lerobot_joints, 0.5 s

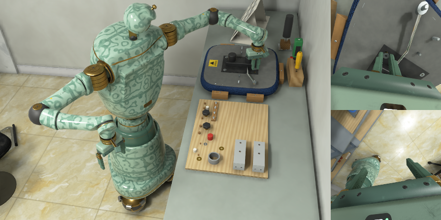R joints 105 92 -97 129 121 -105 70, 359 -407 110, -1 0 -100, 0 -100 0, 110. L joints 104 84 -98 83 122 -100 -7, 444 582 97, 1 0 -100, -61 -79 0, 17. Torso joints 241. Base. Camera 1353 -1008 1367, -55 52 -66, 72 69 -6
{"right_j1.pos": 105.0, "right_j2.pos": 92.5, "right_j3.pos": -97.1, "right_j4.pos": 128.8, "right_j5.pos": 120.9, "right_j6.pos": -105.5, "right_j7.pos": 69.5, "right_grip.pos": 100, "left_j1.pos": 104.0, "left_j2.pos": 84.1, "left_j3.pos": -98.1, "left_j4.pos": 83.3, "left_j5.pos": 122.0, "left_j6.pos": -100.3, "left_j7.pos": -7.3, "left_grip.pos": 16, "t1.pos": 240.7, "forward.pos": 0.0, "left.pos": 0.0, "turn_left.pos": 0.0}

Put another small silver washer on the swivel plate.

{"right_j1.pos": 105.0, "right_j2.pos": 92.5, "right_j3.pos": -97.1, "right_j4.pos": 128.8, "right_j5.pos": 120.9, "right_j6.pos": -105.5, "right_j7.pos": 69.6, "right_grip.pos": 100, "left_j1.pos": 102.0, "left_j2.pos": 83.9, "left_j3.pos": -98.7, "left_j4.pos": 83.0, "left_j5.pos": 120.4, "left_j6.pos": -96.8, "left_j7.pos": -9.0, "left_grip.pos": 14, "t1.pos": 240.8, "forward.pos": 0.1, "left.pos": -0.2, "turn_left.pos": 0.0}
